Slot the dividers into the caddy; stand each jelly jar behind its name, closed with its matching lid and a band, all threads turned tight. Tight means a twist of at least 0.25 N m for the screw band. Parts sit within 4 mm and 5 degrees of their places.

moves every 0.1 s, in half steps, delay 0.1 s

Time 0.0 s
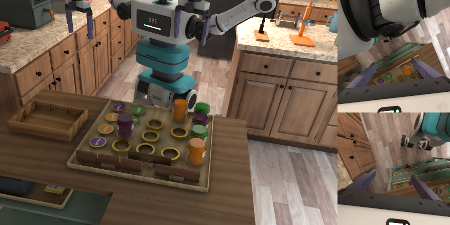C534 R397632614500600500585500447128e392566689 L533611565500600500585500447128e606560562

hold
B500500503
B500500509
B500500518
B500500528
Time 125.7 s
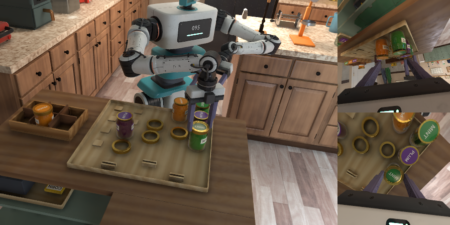C534 R543662469500600500599500513071e476614498 L548650521451547427583500444095e643624613

R500502500500610500500
R500502500500610500500e500488498
R500502500500608500500
R498502500500604500500
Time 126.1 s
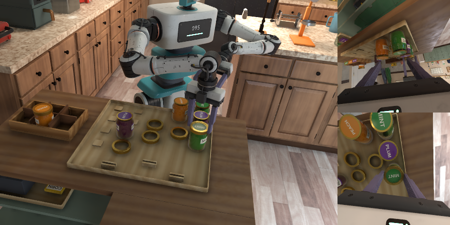C534 R543662469500600500576500434071e476613498 L548650521451547427583500444095e643624613

R500502500500596500500
R500502500500572500500e500498500
R500500500500544500500
R500500500500522500500
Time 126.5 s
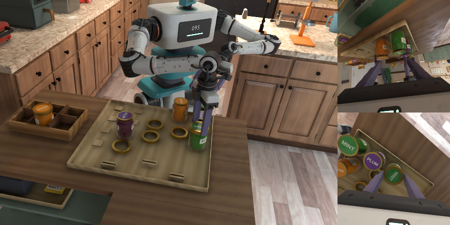C534 R543662469500600500522500403071e476613498 L548650521451547427583500444095e643624613

hold
hold
R500482500
R500458500
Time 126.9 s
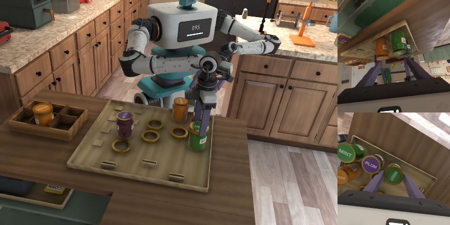C534 R543662469500600500516500401071e476613498 L548650521451547427583500444095e643624613

R502420500e506442497 Le500502500
R500398502500496500500e502410502 Le502494500
R499394508500482498500e499410506
R497412519500466498500e494428509
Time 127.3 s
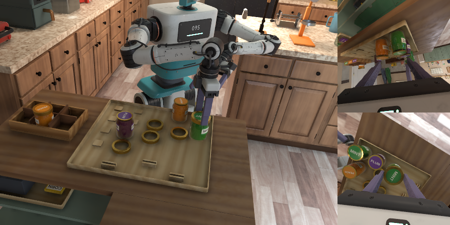C534 R543644469500600500519500402071e477597498 L548650521451547427583500444095e643623613

R497446529498446500500e488442510
R496476535498430500500e483462507
R495492540500424500500e480484504
R495496541502422500500e486498500
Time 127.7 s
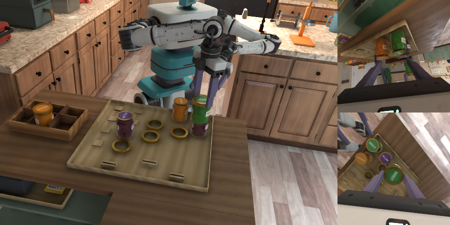C534 R542635476500600499561499420071e473589500 L548650521451547427583500444095e643623613

R495498541500420502500e490504500
R495498541500420500500e488502500
R495498541502420500500e485486505
R495498541500420500500e487486504
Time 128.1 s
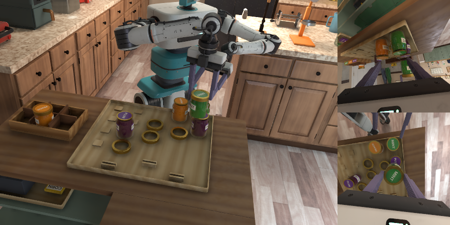C534 R541635486501600500596499471071e470588500 L548650521451547427583500444095e643623613

R495496541500422500500e492496501
R497496541500422502500e496500501
R495498541500420502500
R495496541500420500500
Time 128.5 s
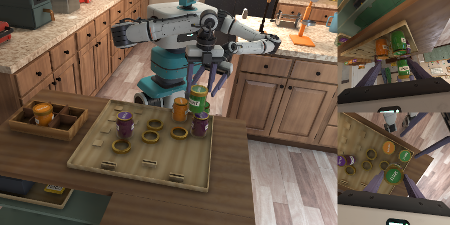C534 R540635495500600500595500532071e468588501 L548650521451547427583500444095e643623613

R495496540500420500500e494498501
R495498540500420502500e492488503 L498500498
R495498540500426502500e494488503 L490500488
R496498535500432500500e498500500 L481502473
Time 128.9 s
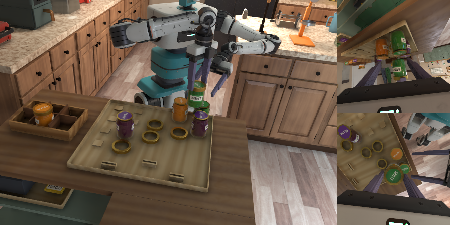C534 R539635504500600500559501581071e467587501 L547650521451547427583500444095e642623611

R498496525502450500500e500502500 L475504462
R499498514502470500500 L472504456
R499496508500486500500 L472504456
L472504458
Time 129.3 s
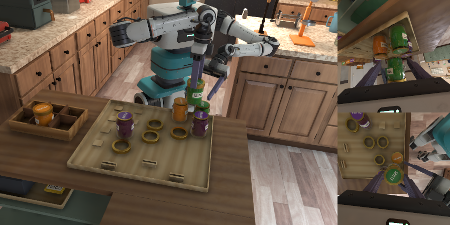C534 R539635509500600500529500596071e467588501 L541651512451547427583500444095e636624602

L476502466
L483502475
L491500485
hold
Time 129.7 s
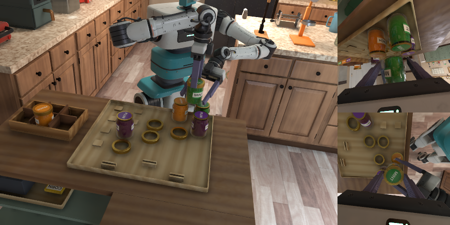C534 R539635509500600500528500596071e467588501 L537652505451547427583500444095e632625596

hold
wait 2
L500500500500500500469
hold
hold
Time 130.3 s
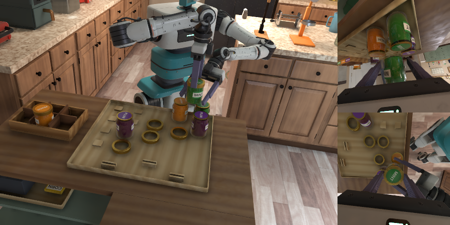C534 R539635509500600500528500596071e467588501 L537652505451547427583500444095e632625596

hold
hold
hold
R500498500500502500500
R500498500500514500500 L500500502500500500496
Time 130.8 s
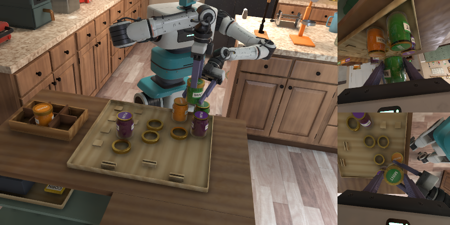C534 R539635509500600500529500596071e467588501 L536652505451547427583500444067e632625596

R500498500500532500500
R500498500500556500500
R500498500500578500500
R500498500500588500500e495484505
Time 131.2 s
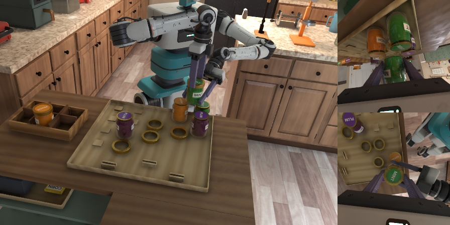C534 R539635509500600500558500581071e467587501 L537652505451547427583500444067e632625596

R500498500500592500500
R500496500500592500500
R500496500500590500500
R500498500500586500500
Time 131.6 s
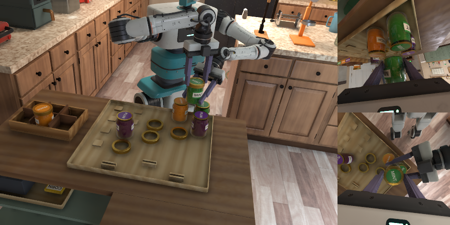C534 R539635509500600500597500524071e466584502 L536652505451547427583500444067e632625596

R500498500500578500500e495486505
R500496500498564500500
R500496500498550500500
R500498500500534500500
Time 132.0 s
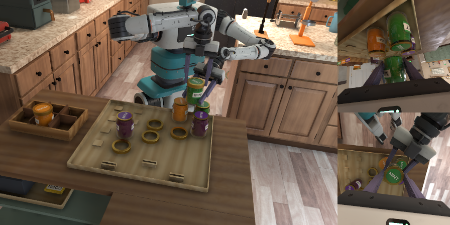C534 R539635509500600500596500471071e466582503 L536652505450547427583500444067e632624597

R500496498500524500500
R500496498
R500496498500508500500
hold
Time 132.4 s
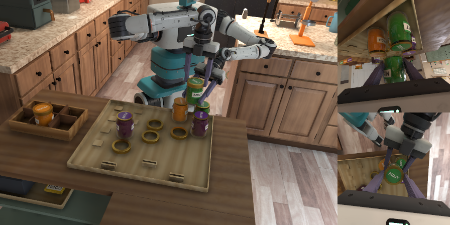C534 R539635509500600500592500460071e466582503 L536652505449547428582500442068e632624597

hold
L502500500500496500528
L502500502
hold
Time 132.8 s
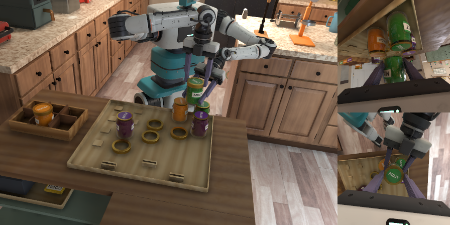C534 R539635509500600500591500459071e466582503 L536652505449547428582501442068e632624597

hold
hold
R500498502
hold
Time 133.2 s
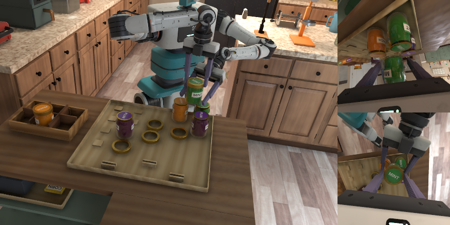C534 R539635509500600500590500457071e466582503 L537652505450547427583500444096e632625597

hold
L511498518
R496496501500500498500 L525496538
R475496498501496492500 L542496555498498500500
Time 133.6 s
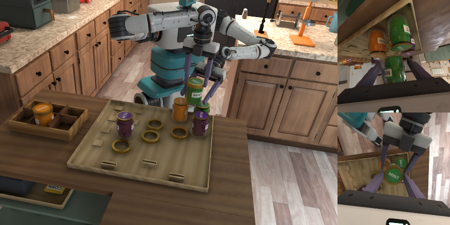C534 R539635509500600500591500457071e465582503 L539651509451547427583500444096e635625600

R446494495500492486500 L554496565500496500500e547490569
R409494492499486482500 L569494559500492500500
R380492489497482482500 L581494544500488500500
R366492489493480483500 L570496526500486500500
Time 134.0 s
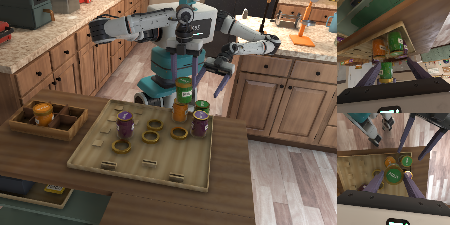C534 R520634507514599499593486467071e439591510 L555651522455547424586500450096e645624618

R364494492489480484500 L549496512500490500500
R369494493488480490500 L525498504
R375492492486480499500 L508500501500498500500
R379492491485480505500e445560577
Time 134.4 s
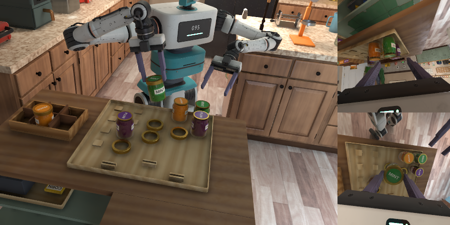C534 R491633505523597492596476484071e414607531 L561650523459547422589500454096e647623623

R381492493485480507500e456556573
R383492494483480507500e461538580
R381492495483480509500e462518592
R383490494484480511500e466502595 L500500500
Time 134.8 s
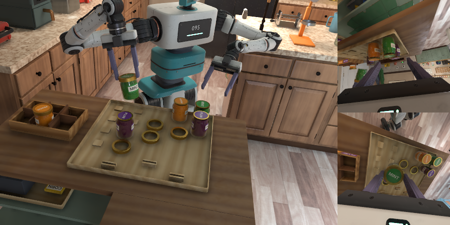C534 R464632504521596483598479502071e405616550 L561650523459547422589500454096e647623623

R385490492484482513500e473488596
R384490490487482517500e479476589
R386488488489482518500e485468584
R388490487491480518500e491458577
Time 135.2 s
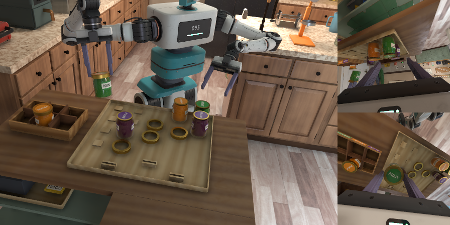C534 R439631503513596476598491517071e400612570 L561650523459547422589500454096e647623623

R388490487493480519500e498450569 Le500498500
R388488486493482519500e501454553
R389488483493482519500
R389490483498482521500
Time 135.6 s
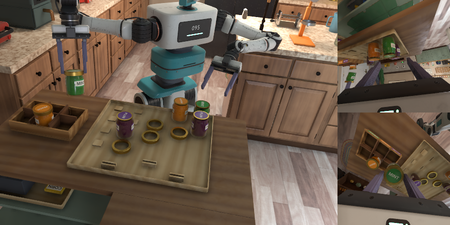C534 R414629500503596473595506532071e400603581 L561650523459547422589500454096e647623623

R389492483500482520500
R389492481502480520500e502468500
R389494481504480522500e503464495
R395508482505484519500e503476483
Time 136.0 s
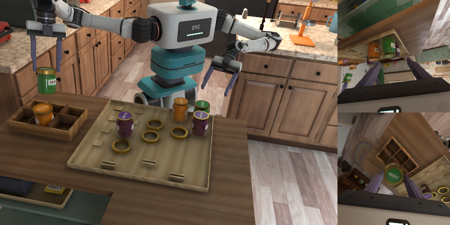C534 R389628497493596474587519546071e401598580 L561650523459547421589500454096e647623623

R411528479507486515500
R435556477513490506500
R459578477521494494500
R477568476526496487500
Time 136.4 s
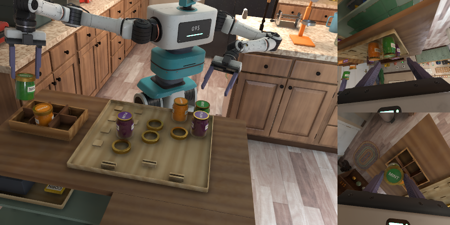C534 R374639493492598484582515555071e401597571 L561650523459547421589500454096e647623623

R490544477524500488500
R497520484515500495500
R501504494
R502498500500500500500
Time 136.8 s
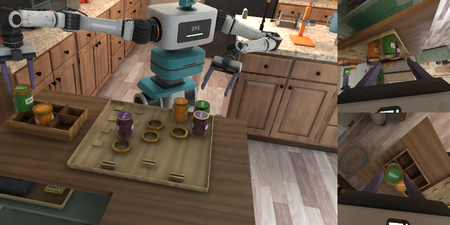C534 R372646490498600496582504557071e402597559 L561650523459547422589500454096e647623623

hold
hold
hold
hold
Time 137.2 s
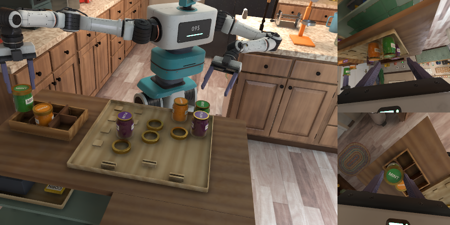C534 R372646490498600496582504556071e402597559 L561650523459547422589500454096e647623623

R502496502
hold
R502498502
hold
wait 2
